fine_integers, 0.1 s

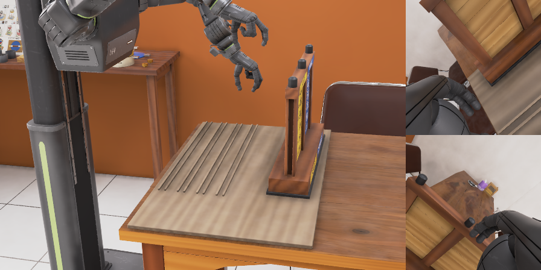R 496 19 1120, 19 1 -98, 98 1 19, 60, tips 12 3 105, 20 76 105, 5 76 105, -8 34 55, -18 33 50. L 432 254 919, 0 0 -100, -100 -1 0, 32, tips 13 -17 105, 20 -61 105, 5 -61 105, -8 -34 55, -18 -32 50. Base. Camera 828 -1475 1479, -28 88 -38, 96 29 -3
49587,1877,111966,21130,21303,2169,6032,1226,316,10451,1981,7608,10518,497,7607,10528,-808,3363,5513,-1783,3279,4974,43208,25352,91903,22282,-22065,-13,3212,1256,-1657,10468,1973,-6122,10526,523,-6136,10512,-843,-3390,5537,-1759,-3233,5004,0,0,0

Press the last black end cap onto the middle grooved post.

done
